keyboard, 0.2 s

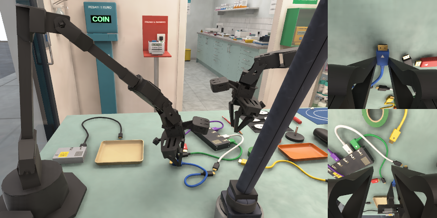R 222 305 602, -19 98 6, -1 6 -100, 33. L 55 411 564, 28 96 6, 18 -11 98, 19. Camera 426, 1 38 92, 100 -1 0

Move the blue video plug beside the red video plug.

L> d1 r1 w4 z15
